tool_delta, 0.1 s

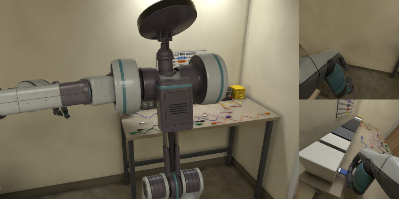R -197 777 1792, -13 98 17, 97 9 21, 0, tips 24 47 134, 28 66 136, 9 56 79. L -528 600 1297, 15 97 20, 79 0 -61, 11, tips 24 -36 134, 26 -81 135, 8 -54 93. Base. Camera 817, -1 36 93, 100 2 0

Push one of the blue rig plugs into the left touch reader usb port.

R504499499500500500500t502508496i501492495m500500500 L500500500500500500501t500501500i500500500m500501500
